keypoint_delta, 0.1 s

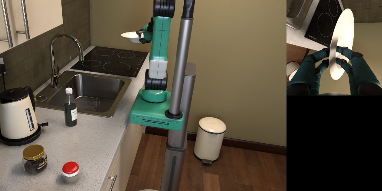R 28 475 1705, -31 59 75, -27 -81 52, 0, tips 19 -6 146, 18 7 146, -18 7 146, -18 -7 147. Camera 953, 3 47 88, 100 -7 0

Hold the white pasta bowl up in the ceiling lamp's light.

R536485509547489521552488521t500520489i501460467m501460468r501537476
